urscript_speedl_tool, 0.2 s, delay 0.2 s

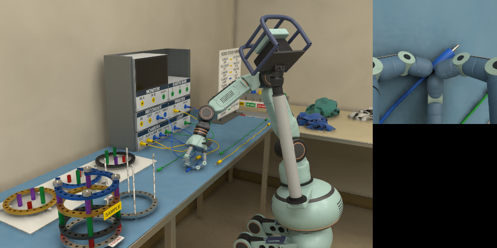R 14 599 1375, -29 82 -50, -95 -28 8, 5, tips 0 -12 132, 8 5 130, -9 6 132. Base. Camera 606, 0 28 96, 100 0 0

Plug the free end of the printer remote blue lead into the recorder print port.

speedl(in_tool([0.011, 0.005, -0.018, 0.00, 0.00, 0.00]), a=5)
rq_move(255)
set_thumb([0.000, 0.003, -0.007])
set_index([-0.003, -0.002, -0.005])
set_middle([0.000, 0.000, 0.000])
set_base([0.000, 0.000, 0.00])
